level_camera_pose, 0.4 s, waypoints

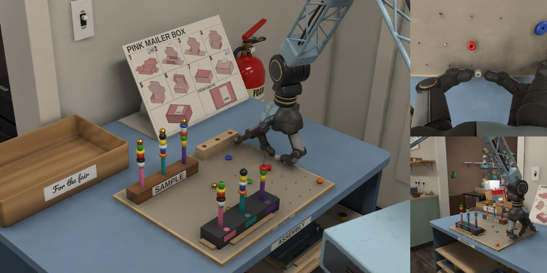R 212 897 1494, -4 100 4, -72 -6 69, 24, tips 0 -25 157, 30 124 158, 0 22 159, -30 120 161. Camera 919, 1 49 87, 100 -1 0
R553724623496600504428494569024t500500500i500500500m500500500r500500500

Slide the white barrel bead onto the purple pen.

R553726623496600504428494569023t500501500i500501499m500501501r500505496
